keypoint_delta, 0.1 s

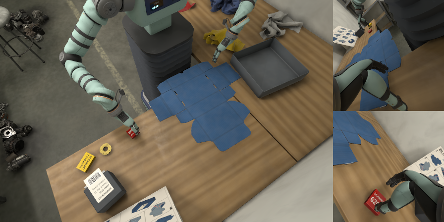R -213 804 331, 0 100 0, 72 0 -70, 55, tips 13 8 106, 17 73 106, 3 78 105. L 252 822 768, 3 99 13, 67 -11 73, 81, tips 13 10 103, 18 -89 104, 4 -90 105. Base. Camera 1710, -6 89 45, 100 6 0

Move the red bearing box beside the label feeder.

R501500500491501510509501492t500491499i500506499m500502500 L500500500501500500501500500t500500500i500500500m500501500 B500500500
